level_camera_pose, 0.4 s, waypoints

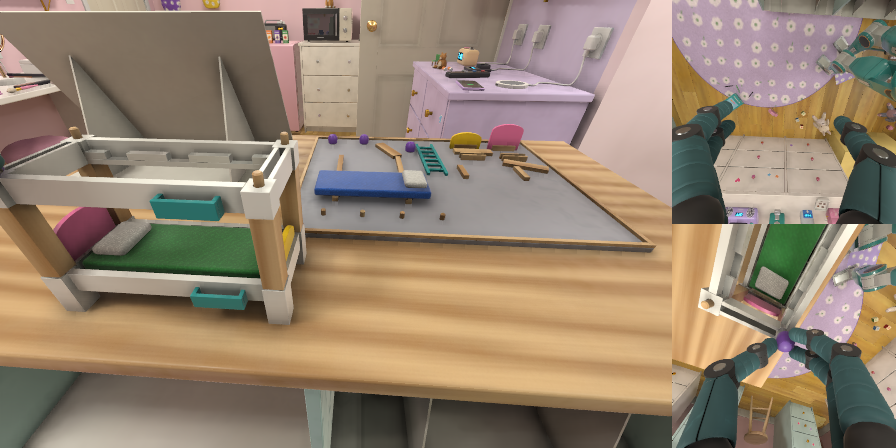R -278 81 216, -4 100 -3, 45 -1 -89, 11, tips 0 -15 145, 12 13 147, -12 13 146. L -409 -39 -232, 0 100 0, 100 0 -7, 112, tips 0 66 145, 12 -64 147, -12 -64 147. Base. Head -46 35. Camera 1058, 0 57 82, 100 0 0
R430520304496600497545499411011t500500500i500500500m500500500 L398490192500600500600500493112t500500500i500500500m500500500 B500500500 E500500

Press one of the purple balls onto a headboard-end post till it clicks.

R430520304496600498545499411000t500511496i500491496m500493497 L398490192500600500600500493113i500499500m500499500
